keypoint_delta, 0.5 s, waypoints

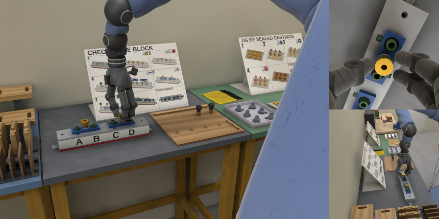R -157 430 966, 0 100 1, 68 1 -73, 28, tips 0 -26 177, 15 24 178, -15 25 178. Camera 520, 0 39 92, 100 0 0

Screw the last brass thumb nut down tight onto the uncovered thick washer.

R500500499480500455518499545t500501500i500500500m500500500
